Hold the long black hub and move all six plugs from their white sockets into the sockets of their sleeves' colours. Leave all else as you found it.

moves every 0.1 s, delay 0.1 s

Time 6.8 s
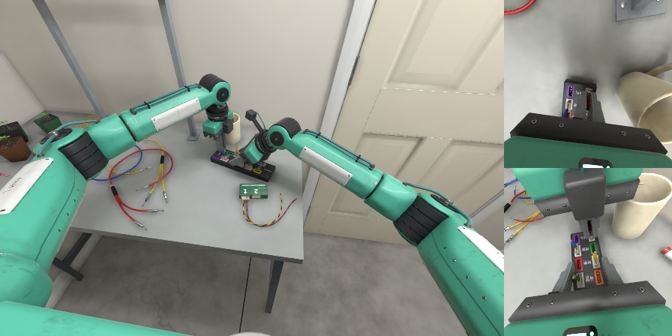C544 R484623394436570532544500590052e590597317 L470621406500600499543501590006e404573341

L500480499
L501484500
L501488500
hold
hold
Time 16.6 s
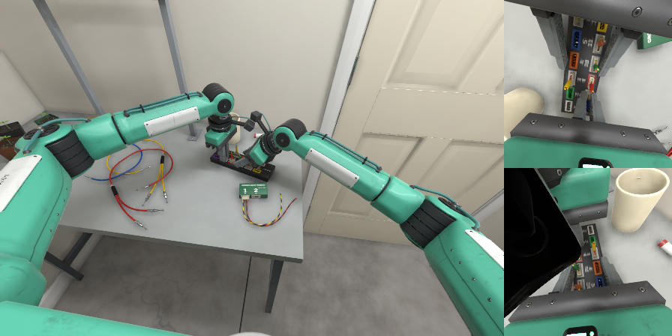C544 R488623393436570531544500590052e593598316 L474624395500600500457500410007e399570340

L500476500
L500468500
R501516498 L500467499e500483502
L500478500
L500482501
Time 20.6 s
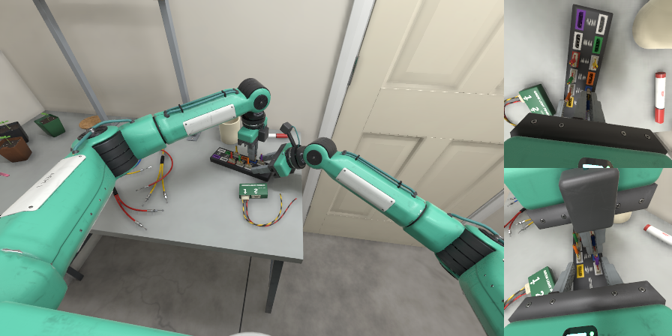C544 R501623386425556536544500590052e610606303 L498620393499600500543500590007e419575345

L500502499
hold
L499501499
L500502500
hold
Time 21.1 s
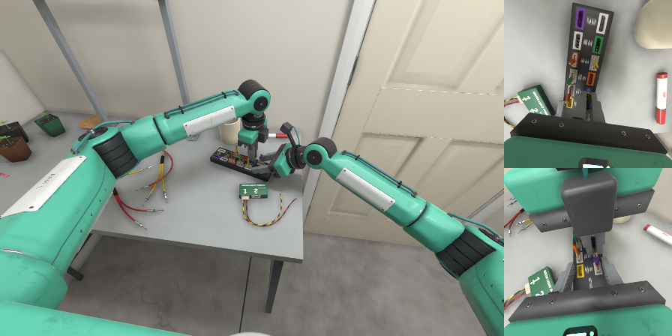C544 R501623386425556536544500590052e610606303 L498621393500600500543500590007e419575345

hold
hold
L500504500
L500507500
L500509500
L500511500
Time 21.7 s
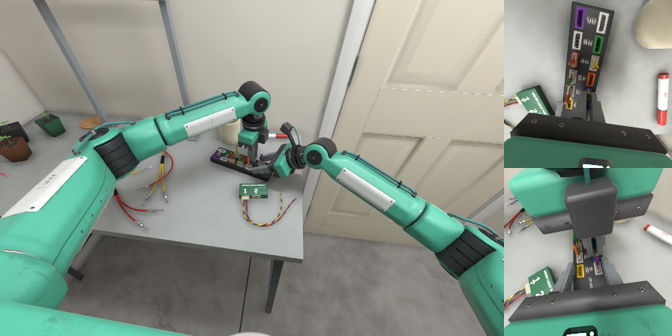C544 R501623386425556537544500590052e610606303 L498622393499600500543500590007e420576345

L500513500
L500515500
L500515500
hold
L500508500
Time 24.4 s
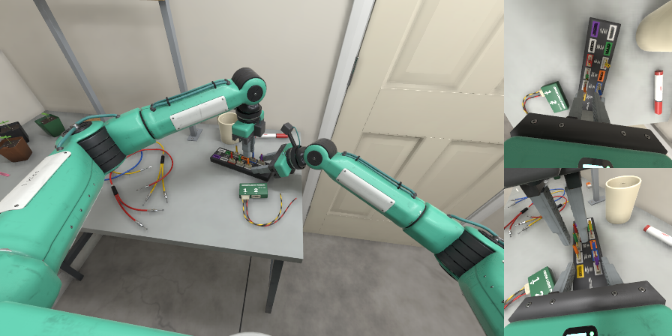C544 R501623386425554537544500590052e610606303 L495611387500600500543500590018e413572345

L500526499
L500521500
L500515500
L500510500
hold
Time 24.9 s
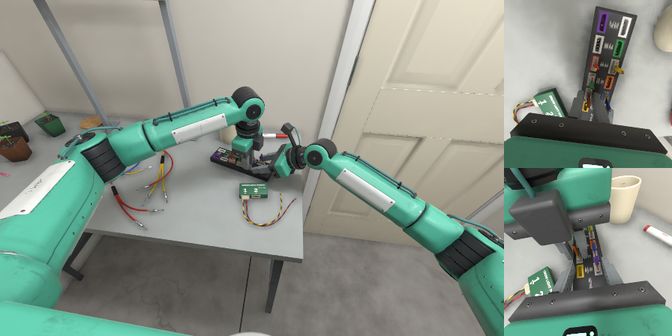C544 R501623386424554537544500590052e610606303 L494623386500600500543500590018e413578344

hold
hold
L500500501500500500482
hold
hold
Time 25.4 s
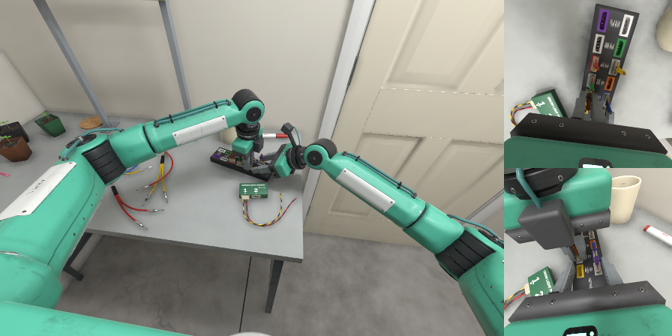C544 R501623386424554537544500590052e610606303 L494624386500600500543500590007e413579343

hold
L500499500
L500497501
L500495501
L500492501
L500485501e499490502
L500476501
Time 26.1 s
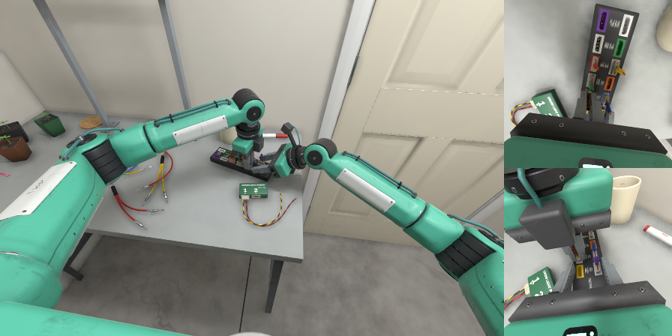C544 R501623386424554537544500590052e610606303 L494623385499600499543501590006e413578343

L500468500
L500468500
L499479500
L499483500
L500488500
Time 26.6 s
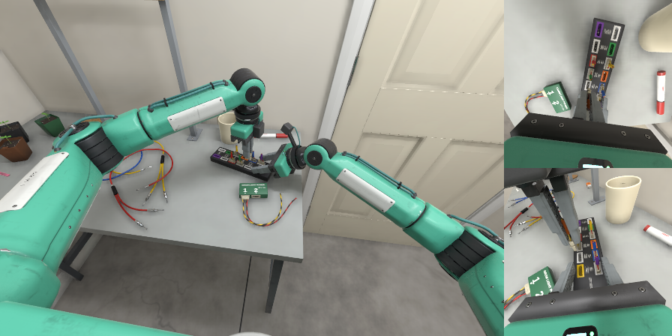C544 R501623386424554537544500590052e610606303 L494610386500600500543500590006e413572345

L500494500
hold
hold
hold
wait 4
R500509499 L499501501500515500500
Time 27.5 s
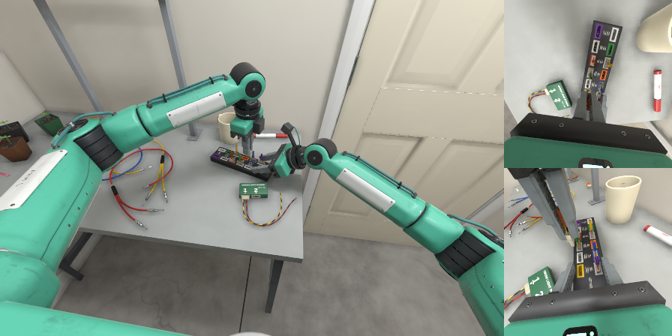C544 R501623386424554537544500590052e610606303 L494607386500600500543500590006e413570345

R500502499 L499501503500531500500
R500497499 L499500504500544500500e500493501
R497494500 L499498504500553500500e502491502
R486493505 L498498506500558500500e501493501
R476497510 L497499508500559501500e502494501
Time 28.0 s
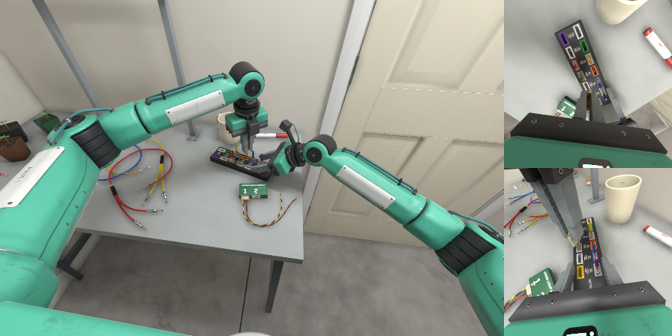C544 R501621386426557536544500590052e610605303 L494608387500600500591500541006e412568344

R481503509 L496500510500559501500e504493502
R493507503 L497500510499559501500e503494501
R500508499 L498499510499559500500e503495501
R501508499 L499499509500559500500
R501509499 L498499509500560500500
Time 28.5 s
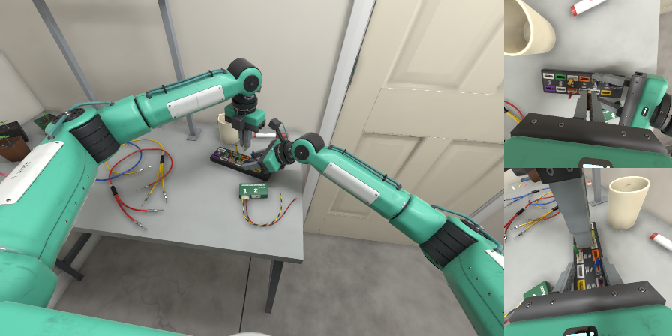C544 R494623389426557536544500590052e603605307 L492608393500600500579500439006e413565345

L498500508500559501500
L498502506500558501500e503496501
L499503504500555500500e502496501
L499508503500548500500
L499514501500538500500
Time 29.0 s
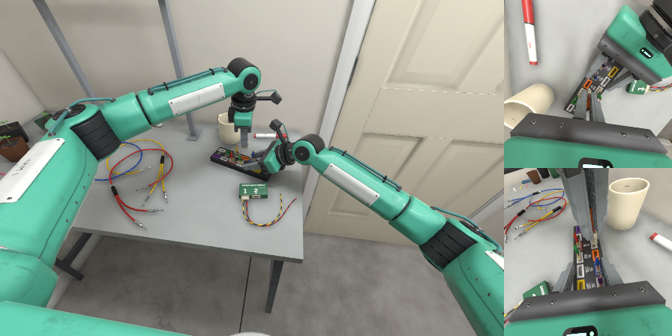C544 R494623389425556536544500590052e603605307 L491609397500600500487500401006e414563346

L500520500500524500500
L500521499500513500500
L500518499
L500513499500502500500
L500507500
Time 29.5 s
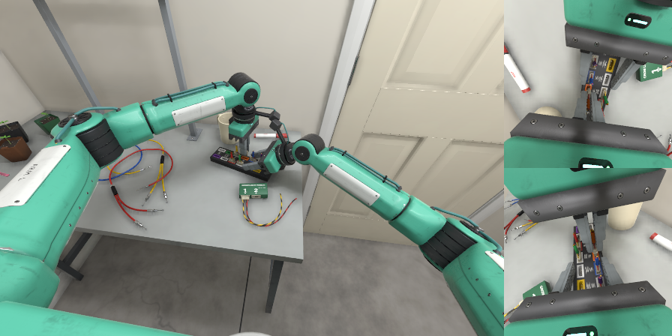C544 R494623389425556536544500590052e603605307 L491618397500600500456500410006e414567345

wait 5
L500499499
hold
hold
hold
hold
L500501500
L500502500
L500502500
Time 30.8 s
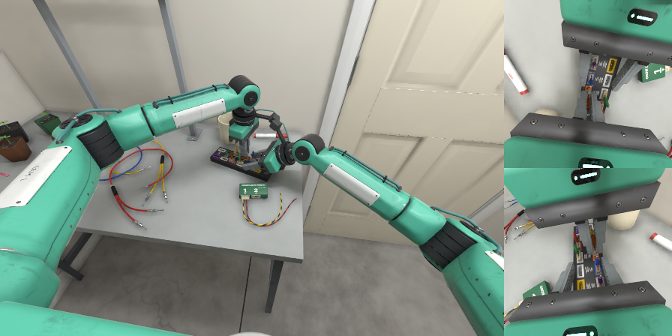C544 R494623389425556536544500590052e603606307 L491619397500600500456500410006e414568345

L500502499
hold
L500501499
L500502500
hold
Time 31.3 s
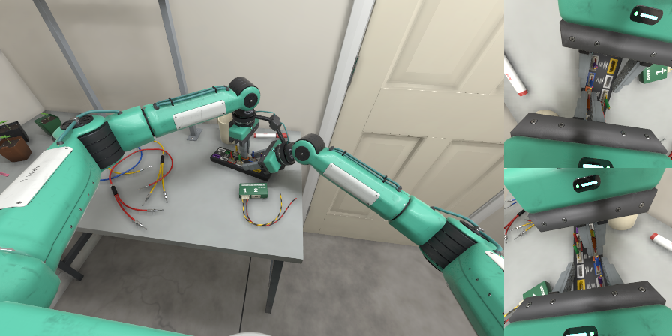C544 R494623389425556536544500590052e603605307 L491620397500600500456500410006e414569345

hold
hold
L500504500
L500508500
L500510500
L500511500
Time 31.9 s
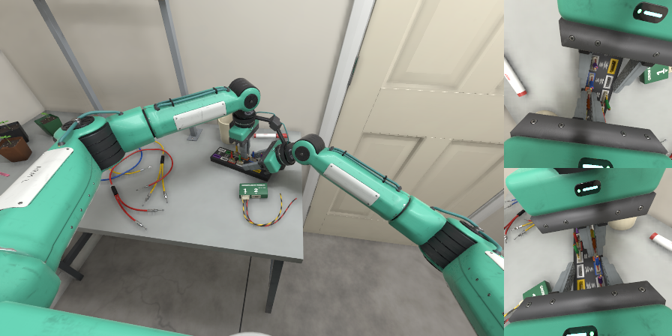C544 R495623389425556536544500590052e603606307 L491621397500600500456500410006e414569346

L500513500
L500516500
R500509500
hold
L500507500
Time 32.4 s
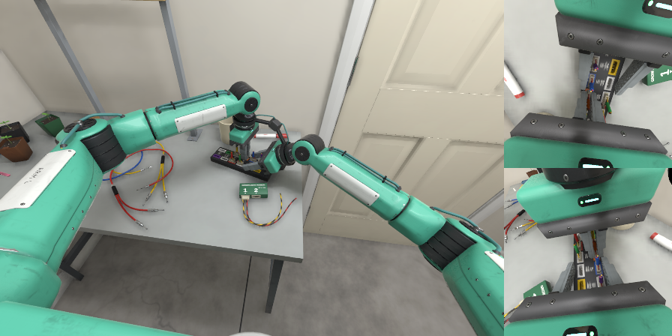C544 R495623390425556536544500590052e603606308 L491624398500600501456500410006e415571346

L500502499
L500500500
L500498500e501495501
hold
hold
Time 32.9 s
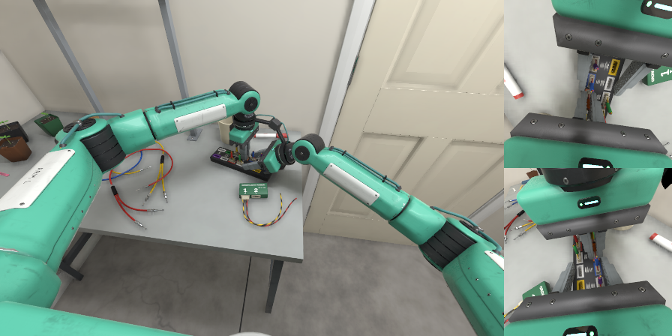C544 R494623389425556536544500590052e603605307 L491623397500600500456500410006e414570345

hold
L500499500500500500512
hold
hold
L500500499
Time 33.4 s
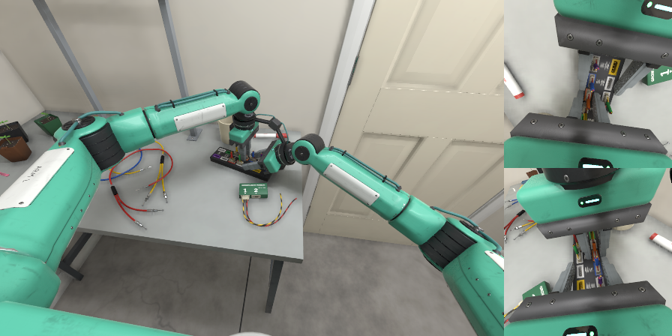C544 R494623389425556536544500590052e603605307 L491623397500600500456500410018e414569345

L500499499
R501511499 L500491499
R501513499 L500480500
R501515499 L500472500
R501516499 L499471499
L496479493
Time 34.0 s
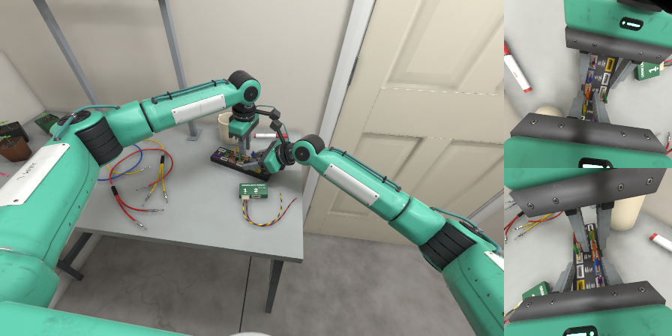C544 R494623390425555537544500590052e603606307 L491614397500600500456500410018e414566346

L492491485
L491499482
L492505483
L495515489
L498525496
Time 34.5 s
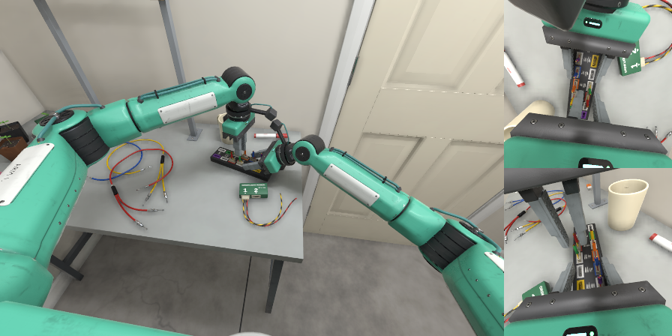C544 R494623390425555537544500590052e603606307 L488612390500600500456500410018e408565345

L499526500
L500522500e500506499
L500515500e500504499
R501517498 L500509500
hold
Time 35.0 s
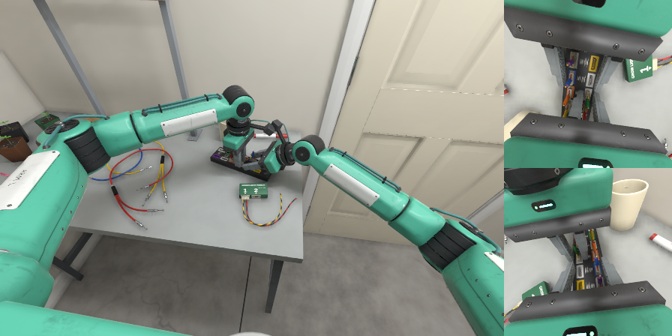C544 R494623390425554537544500590052e603606307 L488623389500600500456500410018e407570344

hold
hold
L500500500500500500482
hold
hold
hold
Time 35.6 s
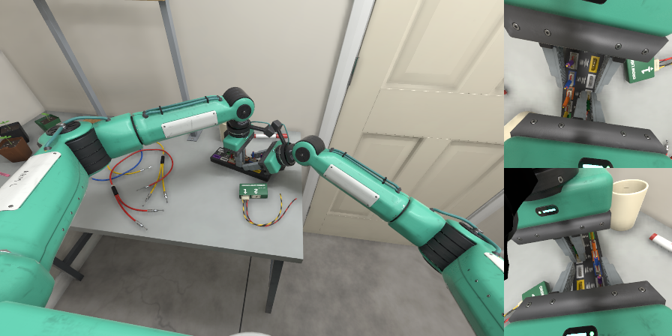C544 R494623390425554537544500590052e603606307 L488624389500600500456500410007e407571343

L500500500
L500498501
L500496501
L500493501
L500489501
L500481501
L500472501
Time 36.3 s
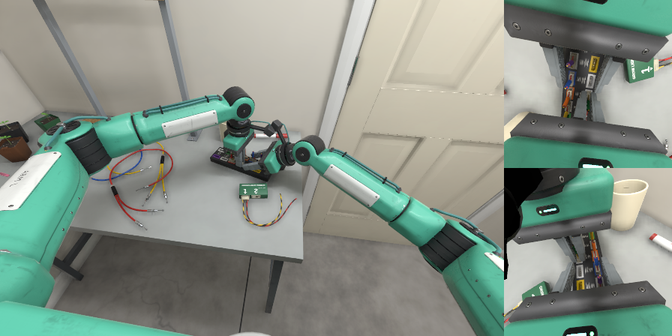C544 R494623390424554537544500590052e603606307 L488623389500600499456499410006e407570343

L500466501
L500474500500500500500
L499481501
L500484501
L500491500
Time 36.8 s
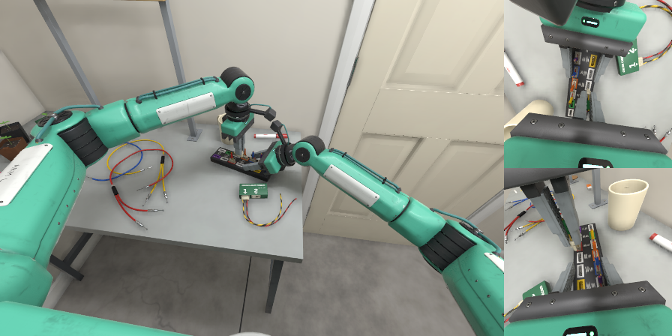C544 R494623390425554537544500590052e603606307 L488610390500600500456500410006e407565344

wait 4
L500501500
hold
L500501501
hold
hold
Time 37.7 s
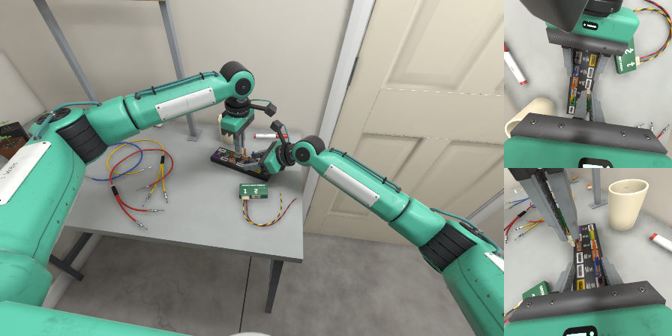C544 R494623390425554537544500590052e603606307 L488608390500600500456500410006e408564345

hold
R500515499 L498500501500485500500
R500513499 L497500503500469500500e500500500
R500511499 L496500506500455500500
R501509499 L495500508500447500500
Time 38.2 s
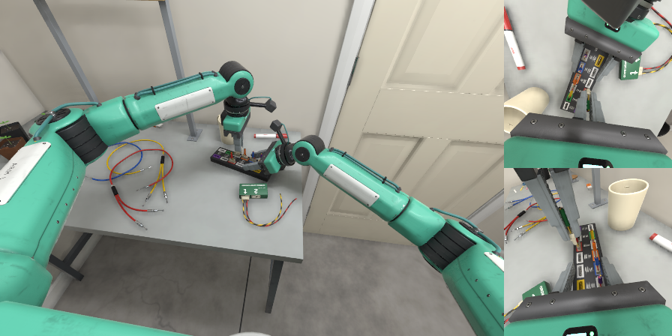C544 R494623390425555537544500590052e603606307 L487608390500600500484500401006e408564344

L493500509500443500500e500501500
L491499511500441500500e500501500
L490499513501441500500e500501500
L489500514501441500500e500501500
L489500514501441500500
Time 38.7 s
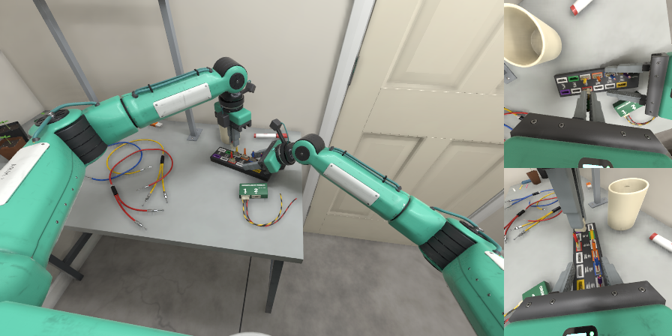C544 R495623389425556536544500590052e603606307 L483608396500600500578500438006e407564344

L490499514501441500500
L492500512500442500500
L493500510500441500500e503504500
L494501507501442500500e501501500
L496502505501445500500e500503499
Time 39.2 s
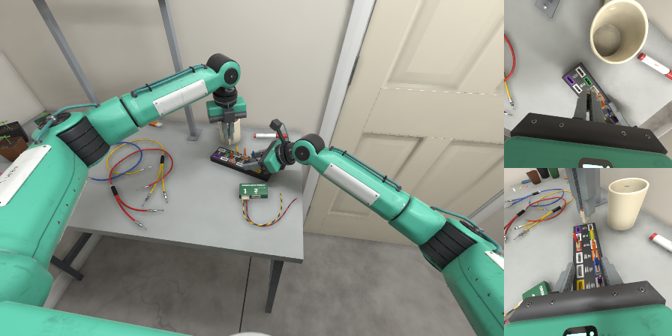C544 R495623389425556536544500590052e603606307 L478608403500600499592500539006e408566344

L498508503501453500500e501507499
L499514501501463500500
L500519500500476500500
L500521500500487500500
L500518500500494500500
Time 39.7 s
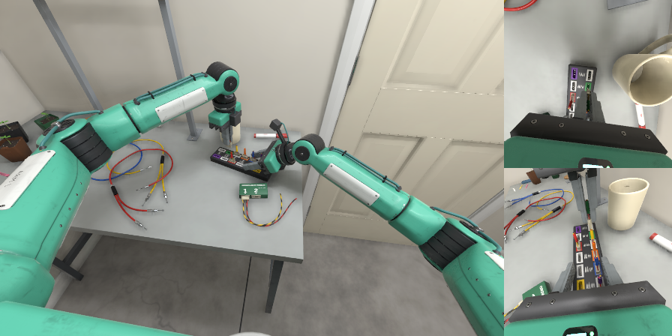C544 R495623389425556536544500590052e603606307 L477614404500600500547500588006e408570343

L500514499
L500507499
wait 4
L500499500
hold
L500499499
L500499499
